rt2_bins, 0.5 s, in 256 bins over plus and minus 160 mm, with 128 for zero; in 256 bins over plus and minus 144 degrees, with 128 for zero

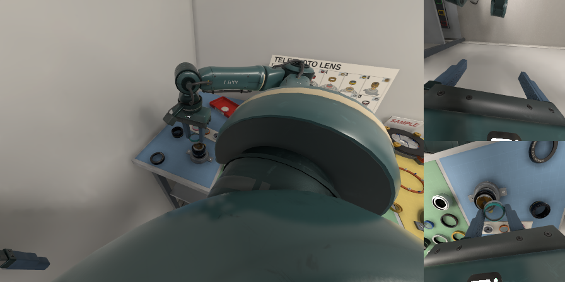R 315 -339 941, -1 0 -100, 98 19 -1, 43. L 347 153 958, 1 1 -100, 0 100 1, 110. Base. Head -58 47. Camera 72 -67 1304, 36 -58 -73, -85 -53 0

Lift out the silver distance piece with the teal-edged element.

0 171 105 86 128 127 100 177 128 128 128 128 128 128 0 128 128 128 128 128
